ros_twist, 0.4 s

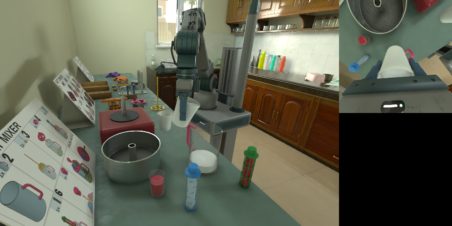R 456 379 216, 0 1 -100, -63 -77 -1, 75. Base. Camera 769 861 447, -43 -82 -38, -89 46 1

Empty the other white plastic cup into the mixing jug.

twist: {linear: {x: -0.004, y: 0.005, z: -0.018}, angular: {x: -0.47, y: -0.58, z: 0.00}}
gripper: {position: 0.070}
cmd_vel: {linear: {x: 0.000, y: 0.000}, angular: {z: 0.000}}
